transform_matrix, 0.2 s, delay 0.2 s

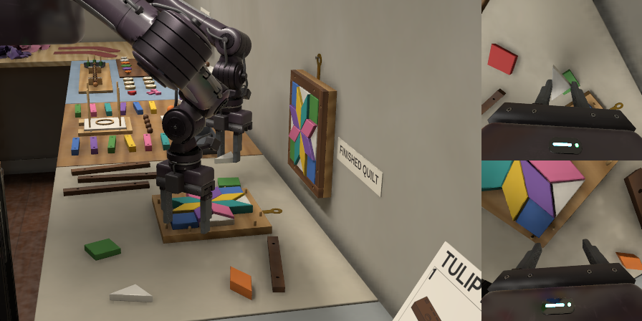R 314 -139 55, 0 0 -100, 71 -70 0, 83. L 472 205 73, 0 0 -100, 70 -72 0, 37. Base. Camera 151 -1359 600, 21 92 -32, 98 -22 1
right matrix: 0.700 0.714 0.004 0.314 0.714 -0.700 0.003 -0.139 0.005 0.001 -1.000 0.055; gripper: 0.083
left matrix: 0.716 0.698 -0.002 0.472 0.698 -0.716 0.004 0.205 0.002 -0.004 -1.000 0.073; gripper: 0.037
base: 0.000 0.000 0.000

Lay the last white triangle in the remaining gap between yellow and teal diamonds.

right matrix: 0.836 0.549 0.003 0.296 0.549 -0.836 0.002 -0.168 0.004 0.000 -1.000 0.073; gripper: 0.054
left matrix: 0.882 0.471 -0.001 0.438 0.471 -0.882 -0.004 0.162 -0.003 0.003 -1.000 0.073; gripper: 0.032
